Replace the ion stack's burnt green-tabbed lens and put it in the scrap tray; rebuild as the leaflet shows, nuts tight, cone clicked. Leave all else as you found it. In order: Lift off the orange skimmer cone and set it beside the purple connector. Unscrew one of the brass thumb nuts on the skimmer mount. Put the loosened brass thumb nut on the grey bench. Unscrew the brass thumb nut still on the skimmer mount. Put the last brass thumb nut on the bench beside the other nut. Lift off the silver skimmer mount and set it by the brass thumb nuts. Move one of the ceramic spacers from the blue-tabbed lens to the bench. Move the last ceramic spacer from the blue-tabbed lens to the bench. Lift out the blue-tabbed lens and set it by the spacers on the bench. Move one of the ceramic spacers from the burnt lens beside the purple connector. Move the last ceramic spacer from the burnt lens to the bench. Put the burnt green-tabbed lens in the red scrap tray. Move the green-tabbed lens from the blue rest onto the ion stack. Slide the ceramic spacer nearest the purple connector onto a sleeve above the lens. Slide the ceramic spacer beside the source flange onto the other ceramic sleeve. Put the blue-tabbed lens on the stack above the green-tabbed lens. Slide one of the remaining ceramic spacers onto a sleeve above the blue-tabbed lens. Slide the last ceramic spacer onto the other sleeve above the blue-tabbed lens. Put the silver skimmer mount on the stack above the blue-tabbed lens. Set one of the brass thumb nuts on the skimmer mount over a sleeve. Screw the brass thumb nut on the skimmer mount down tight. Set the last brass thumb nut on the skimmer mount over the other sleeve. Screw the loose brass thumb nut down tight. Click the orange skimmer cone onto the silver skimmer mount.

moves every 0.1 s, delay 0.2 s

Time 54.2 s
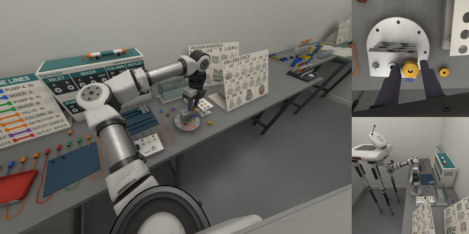C545 R524599365500600501593500538030e446554319

R500500500500560499500e500502500
R499501499500560500500
R499500500500560500500e500501500
R501500500500560500500e500496499
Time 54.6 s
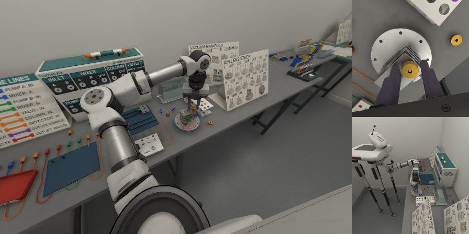C545 R524598365500600500590500457030e446555319

R500500500500560500500
R500500500500560500500
R500500500500560499500e500499500
R500500501500560500500
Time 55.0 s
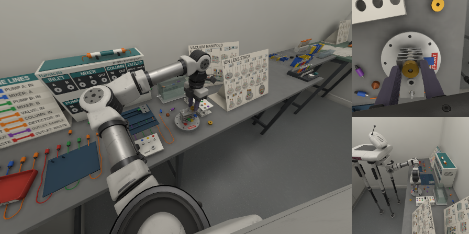C545 R524598365500600500538500408030e446557320

R500499500501560500500
R501501499500561500500e500501500
R500501500500561500500e500494498
R499499500500560500500
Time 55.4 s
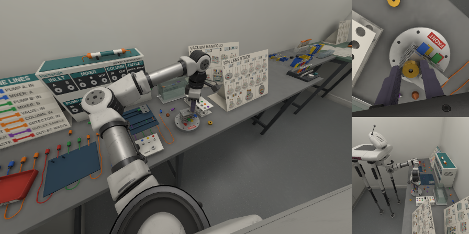C545 R524599365500600500457500410030e446557320

R500499500500560500500e499505501
R500500500500560500500e500497499
R500500500500560500500
R500500500500560500500
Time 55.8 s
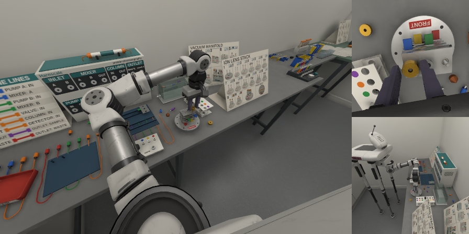C545 R524598365500600501402500482030e446556319

R500501500500560500500e500499500
R500500501500560500500e500495499
R500499500500556500500
R500500500500537500500
